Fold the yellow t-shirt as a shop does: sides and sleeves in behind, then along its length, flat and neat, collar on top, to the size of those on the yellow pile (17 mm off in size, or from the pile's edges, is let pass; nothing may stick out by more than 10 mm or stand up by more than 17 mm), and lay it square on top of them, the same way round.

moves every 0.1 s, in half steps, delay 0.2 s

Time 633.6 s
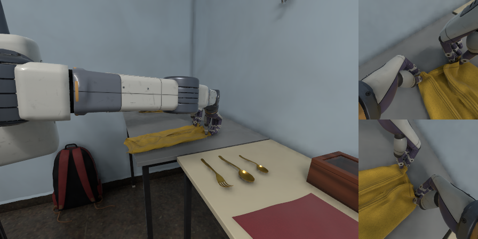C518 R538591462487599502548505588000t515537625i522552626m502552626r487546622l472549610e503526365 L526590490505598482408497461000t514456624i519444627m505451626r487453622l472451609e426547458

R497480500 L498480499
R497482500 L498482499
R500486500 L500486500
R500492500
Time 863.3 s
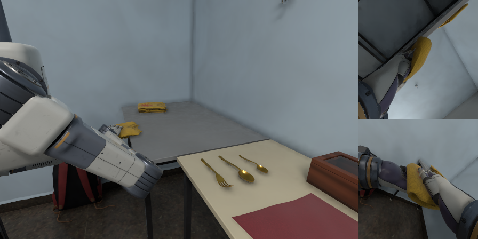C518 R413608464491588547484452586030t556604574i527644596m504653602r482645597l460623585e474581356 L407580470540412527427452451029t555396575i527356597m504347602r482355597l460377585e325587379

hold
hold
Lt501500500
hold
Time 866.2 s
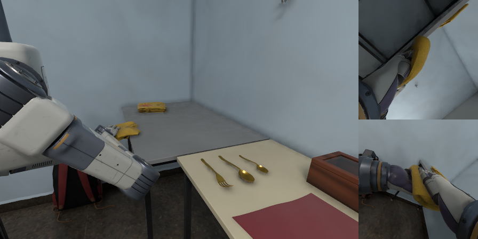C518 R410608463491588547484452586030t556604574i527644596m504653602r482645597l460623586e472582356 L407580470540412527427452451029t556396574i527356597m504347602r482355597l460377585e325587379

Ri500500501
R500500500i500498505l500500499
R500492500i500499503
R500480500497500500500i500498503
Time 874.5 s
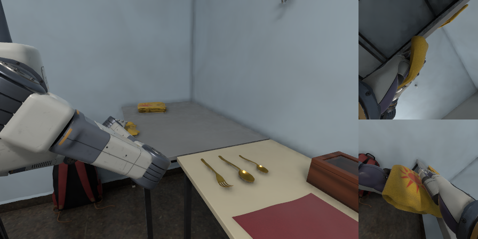C518 R418601465491588546483453587030t555604574i527644597m504653602r482645597l460623586e479576358 L407580470540412527427452451029t556396575i527356597m504347602r482355597l460377585e325587379

R496520499502500501500 L500498500
R498522499t500501500e495508494
R498522499
R498518499
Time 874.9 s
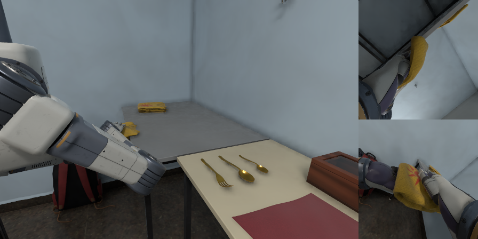C518 R416605465491588547484453587030t555604574i527644597m504653602r482645597l460623586e476579356 L407580470540412527427452451029t556396575i527356597m504347602r482355597l460377585e325587379

R498512499
R500506500t501500500
hold
R497502500 Li500500499
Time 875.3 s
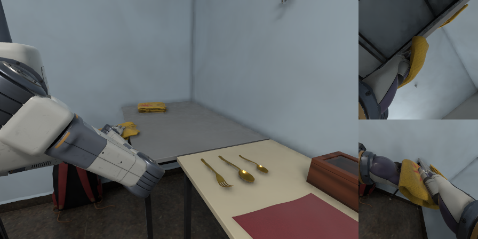C518 R416608465491588547484453586030t556604574i526644597m504653602r482645597l460623585e475580356 L407580470540412527427452451030t556396575i527356597m504347602r482355597l460377585e325587379

R496502499t497501500 Lm501500500
R496500499t496501501
R494500498t497501500l500500499 Lt499500499i500500499
Rt500499500i501499500 Li500501500
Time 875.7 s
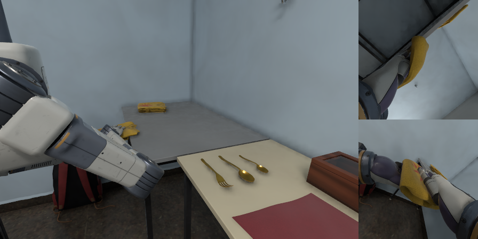C518 R415608465491588547484452587029t555605574i526644597m504653602r482645597l460623585e475581356 L407580470540412527427452451030t556396575i527356596m505346602r482355597l460377585e325587379

R497500498t502499500 Li500500501
R494500498 Li500500501
R494502498l501500501 Lt499499500m499500500
R494500498 Lt499499501
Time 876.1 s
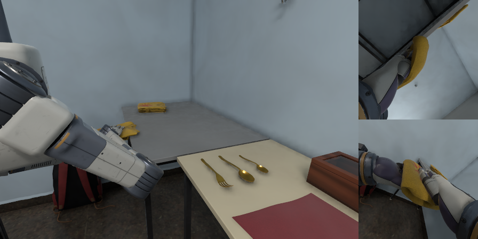C518 R415608464491588547484453587029t555604574i527643597m504653602r482645597l460623584e475581356 L407580470540412527427452451030t555396574i527356596m505346602r482355597l460377585e325587379

R494500498
R494500498i500500501 Lt500500501
R494500498l500499501
R492500497 Lt501501500
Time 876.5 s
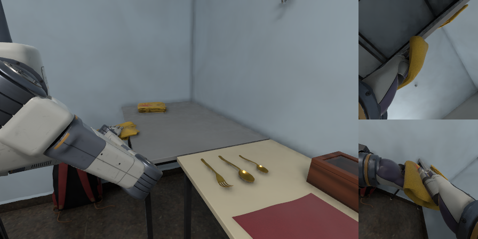C518 R413608464491588547484453587030t555604574i527643596m504653602r482645597l460623585e474581356 L407580470540412527427452451029t555395574i527356596m504346602r482355597l460377585e325587379

R491500498l500499501 Lt499500500
R491502498 Lt501501500
R492502497
R491500496i501499501 Lt501500501
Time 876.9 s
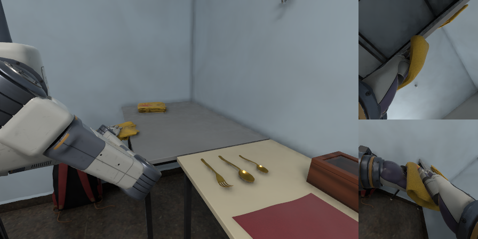C518 R412608463491588547484452587030t555604574i527644596m504653602r482645597l460623585e473582356 L407580470540412527427452451030t555396574i527356596m504346602r482355597l460377585e325587379

R490500497
R490502497
R492502497
Ri500499501
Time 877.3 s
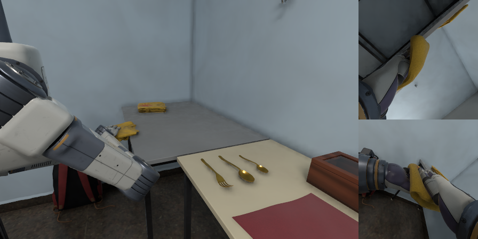C518 R410608463491588547484452587030t555604574i527644597m504653602r482645597l460623585e471583355 L407580470540412527427452451030t556396574i527356596m504346602r482355597l460377585e325587379

hold
Ri500498501
hold
R500500500i501499501 Lt499500501
R500492500
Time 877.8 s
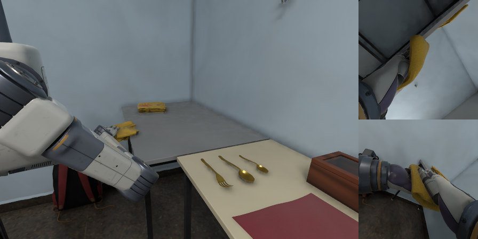C518 R409608462491588547484452587030t555604574i526643597m504653602r482645597l460623585e471583355 L407580470540412527427452451030t556396574i527356596m504346602r482355597l460377585e325587379

R500484500i501499502
R500480500
R502480501498500499500i500501500
R503478500e513484512 Lt501500499
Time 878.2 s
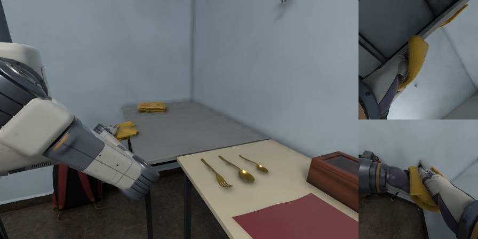C518 R409606462491588547484453587029t555604574i527642598m504653602r482645597l460622586e472582356 L407580470540412527427452451030t555396575i527356596m504346602r482355597l460377585e325587379

R503476500497500500500i499501499
R504476501
R504474501497500500500
R509474502496500499500i500499500
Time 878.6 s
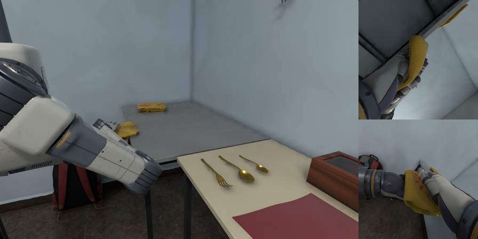C518 R410601462491589545484454587029t555604574i527642599m504653602r482645597l460622586e474579359 L407580470540412527427452451030t556396574i527356596m504346602r482355597l460377585e325587379

R513472502
R515470504496500499500i500499500
R518470503496500499500i501504495
R519468504496500499500
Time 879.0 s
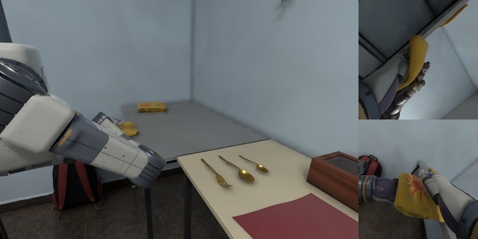C518 R412595463492590542484457589027t555604574i526639602m504653602r482645597l460622586e477575361 L407580470540412527427452451030t556396574i527356596m504346602r482355597l460377585e325587379

R521468506494500498500e524464515
R521468506494500498500i500503496e530448520
R521468506496500499500e533442520
R513480502497500500500i500499500e522462511
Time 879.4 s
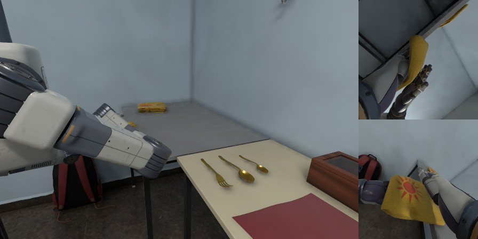C518 R417588464493592539483460590029t555604574i527641600m504653602r482645597l460622586e482567364 L407580470540412527427452451030t556396574i527356596m504346602r482355597l460377585e325587379

Ri500503496e509486504
hold
hold
R496518499503500500500
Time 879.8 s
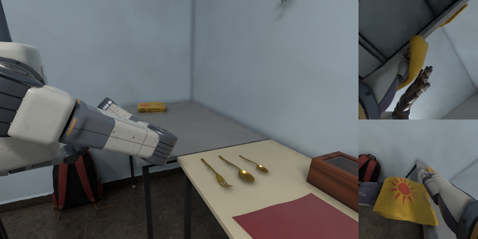C518 R418585464493592538483461591028t555604574i526640601m504653602r482645597l460622586e485562366 L407580470540412527427452451030t556396574i527356596m504346602r482355597l460377585e325587379

R491538498504500501500i500499500
R490544500506500502500i501503496
R490540500507500500500
R491538498507500500500
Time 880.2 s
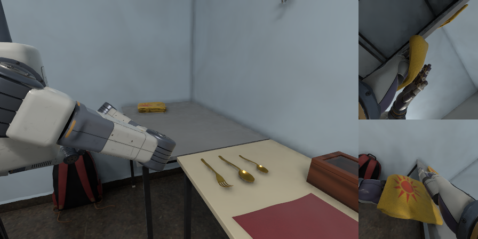C518 R417591464492591540483459590027t555604574i526639603m504653602r482645597l460622586e483567364 L407580470540412527427452451030t556396574i527356596m504346602r482355597l460377585e325587379

R493536500506500502500l500500499
R494532501504500501500i500503496
R494528501504500501500i500499500
R496526499i500503496l500501500
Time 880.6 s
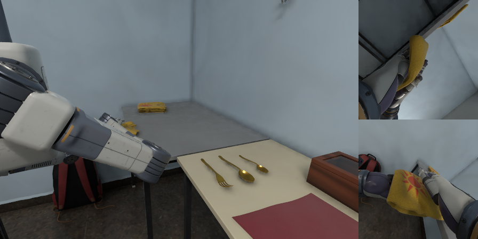C518 R415599464492589544484455588028t555604574i527641600m504653602r482645597l460622585e480574360 L407580470540412527427452451030t556396574i527356596m504346602r482355597l460377585e325587379

R496526499503500500500i500503496
R498522499
R498520499502500501500
R499518502
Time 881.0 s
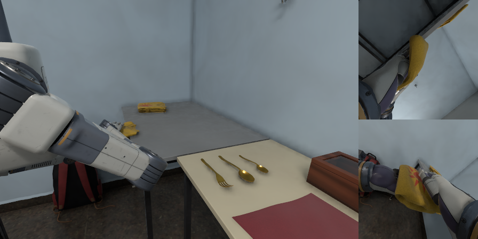C518 R414604464492588546484453587028t555604574i526640601m504653602r482645597l460623585e477577358 L407580470540412527427452451030t556396574i527356596m504346602r482355597l460377585e325587379

R500516503
R500514500e498502499
R500514500i500499500e500502497
R500510500i501503495e498502499 Lt499500501
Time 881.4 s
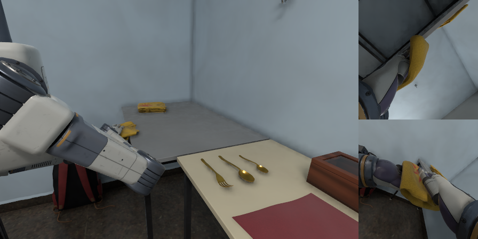C518 R414608464491588547484452586029t555604574i526641600m504653602r482645597l460623585e476579357 L407580470540412527427452451030t556396574i527356596m504346602r482355597l460377585e325587379

R500506500500500500500i501500498e498502499
Ri501504493
Ri501501497 Lm501501501
R500504500i501501496l499499500
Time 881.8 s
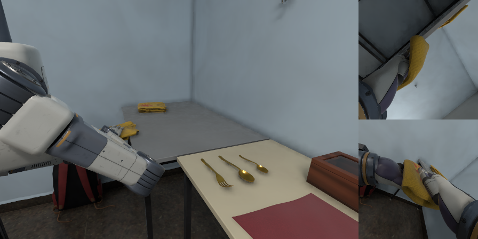C518 R414609464491587548484452586029t555604574i526642599m504653602r482645597l460623585e476580356 L407580470540413528427452451029t556396574i527356596m504346601r482355597l460377585e325587379

R498502499i501501495 L500498500
R498502499i501503492 Lt499501501i499501501r500501500
R497502498i501503494l500499501
R496502499i501504496 Lm500501501
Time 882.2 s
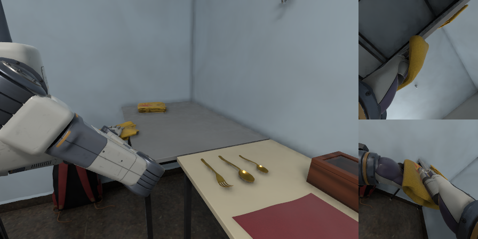C518 R414609464491588547484452586030t555604574i527644593m504653602r482645597l460623584e475580356 L407580470540412527427452451030t555396575i527356596m505346602r482355597l460377585e325587379

R496502499i500499505 Li500501501
R494502498i499497507
R494500498r500499501l501499502 Lt500499500
R492500497
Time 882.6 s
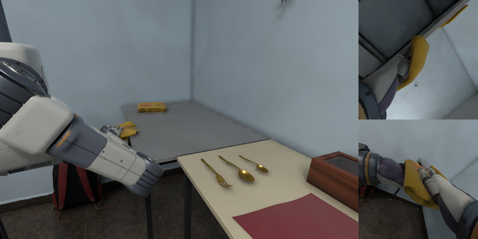C518 R413609464491588547484452586031t555604574i527647592m504653602r482645597l460623584e475580356 L407580470540413527427451451030t555397575i526357597m505347602r482355597l460377585e324587379

R492502497i500498502
R491502498 Ll500499500
R490502497i501498502 Lt501501500
R490502497
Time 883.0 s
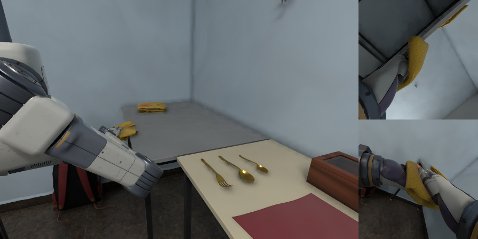C518 R412609463491588547484452586030t555604574i526644596m504653602r482645598l460623585e474581356 L407580470540413528427451451029t555396574i527357597m505347602r482355597l460377585e324587379

R490502497 Lt501500500
R492502497i502498502 Ll499499499
Lt500500501
Lt499500501
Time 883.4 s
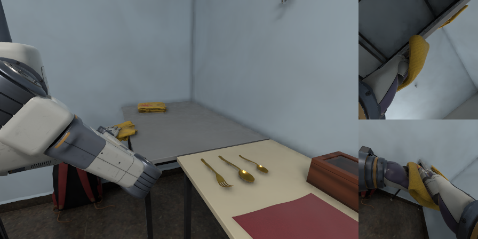C518 R410609463491588547484452586030t555604574i526644596m504653602r482645598l460623585e473581356 L407580470540413528427451451029t556396574i527357597m505347602r482355597l460376585e324587379

hold
Lt501501501
hold
Ll500500499
Ri502498502 Lt500501501
R498496499 Lt499500501m500499500
R498486499i502498503 Ll500499498
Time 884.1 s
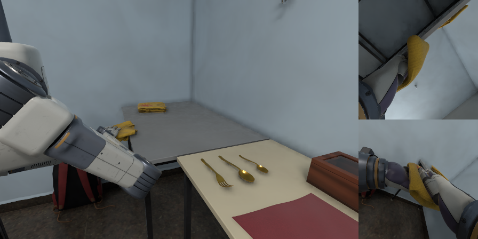C518 R410609463491588547484452586030t555604574i527644596m504653602r482645598l460623585e473582356 L407580470540413528427451451029t557396574i527357597m505347602r482356597l460377585e324587379

R500480500 Lt499500501i501500500l500500498
R501476498498500499500 Li500499500m500501501l500499497
R501472498i499501499l500500499 Lt501500500l500498498
R501470498e514480511
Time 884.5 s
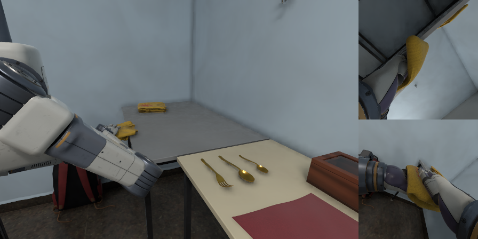C518 R410605463491588547484453587029t555604574i528642599m504653602r482644598l460622586e474580357 L407580470540412527427452451030t556397575i527357597m505346602r482356597l460379587e325587379

R502470497498500499500l500501499e516480512 Lt501500499i500500499
R502470497i499501499 L498498499501500498500t499499499i500501500l500499498
R505468496497500500500 L498494499t500500499
R508466496497500500500 L497492500501500498500t499500500
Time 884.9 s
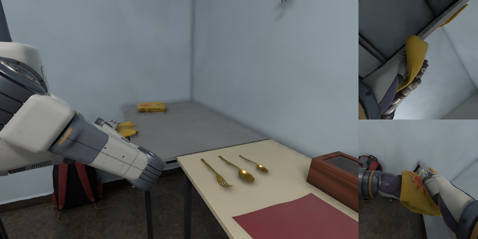C518 R411600462492588546484453587030t555604574i527643597m504653602r482644598l460623585e476577359 L407580470539412527427452451030t557397575i527356597m505347602r482356597l460376585e325587379

R511464496496500499500 L496490499501500498500l500499499
R512460494496500499500i500500499 L496486499502500497500
R516456495496500499500 L496486499502500497500
R519456494494500498500i500500499e528460513 L497484500502500497500l499499498
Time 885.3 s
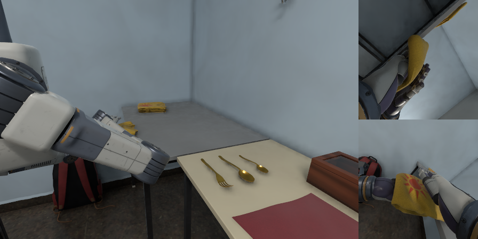C518 R412592461492590544484455588030t555604574i527644597m504653602r482644598l460623585e479573361 L406578469538411526426454451029t556396574i527357597m505347602r482356597l461378586e325587379

R521456496494500498500i500500501 L497484500502500497500
R521454496493500500500i500500501 L497484500
R524454495493500500500 L497484500501500498500l500499499
R524454495494500498500i500500499 L500484500501500498500
